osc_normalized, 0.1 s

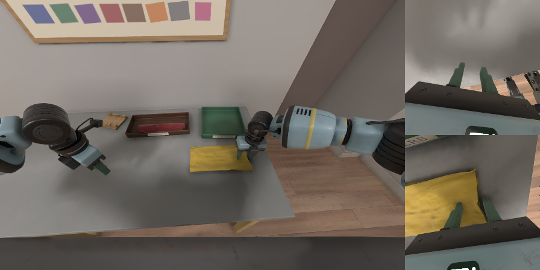R 520 -195 13, -1 3 -100, 3 -100 -3, 46. L 399 342 132, 0 0 -100, -46 -89 0, 36. Base. Head 0 49. Camera 183 0 548, 66 0 -75, 0 -100 0

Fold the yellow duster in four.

[0.003, 0.000, 0.000, 0.001, -0.003, 0.007, 0.16, 0.000, 0.000, 0.000, 0.000, 0.000, 0.000, 0.34, 0.000, 0.000, 0.000, 0.000, 0.000]
